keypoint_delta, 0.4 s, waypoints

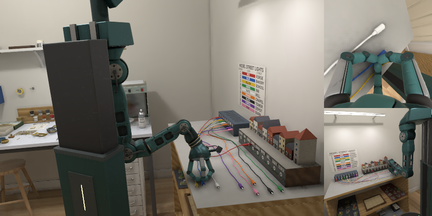R 132 565 994, 1 81 -59, -85 -30 -43, 2, tips 0 -10 136, 6 4 134, -10 6 135. Base. Camera 572, -2 24 97, 100 7 0

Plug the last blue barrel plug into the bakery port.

R511456523501498496509501500t500505497i495497498m508496495 B500500500
